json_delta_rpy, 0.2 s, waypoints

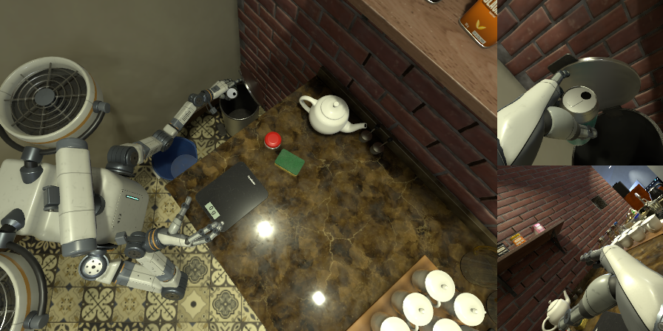R 410 14 1003, 53 85 8, 80 -53 30, 96, tips 15 -12 123, 21 106 124, 4 106 125, -13 107 122, -28 104 102. L 360 688 492, 41 30 -86, -54 -68 -50, 82, tips 20 -21 128, 27 -143 97, 1 -94 128, -17 -87 125, -29 -104 102. Camera 551 -19 1697, -4 25 -97, 99 12 -1

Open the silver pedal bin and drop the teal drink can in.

{"right": {"position": {"x": 0.0, "y": 0.1, "z": 0.0}}, "left": {"position": {"x": 17.2, "y": 9.4, "z": 4.8}, "rotation": {"roll": 1.2, "pitch": -1.9, "yaw": 0.0}, "grip": 0.69, "thumb": {"thumb_x": -3.4, "thumb_y": -12.2, "thumb_z": -1.2}, "index": {"index_x": -0.4, "index_y": 1.8, "index_z": 2.4}, "middle": {"middle_x": 0.9, "middle_y": 6.7, "middle_z": -0.1}, "ring": {"ring_x": 0.6, "ring_y": 6.2, "ring_z": 0.0}, "little": {"little_x": 1.3, "little_y": -0.3, "little_z": -0.2}}}
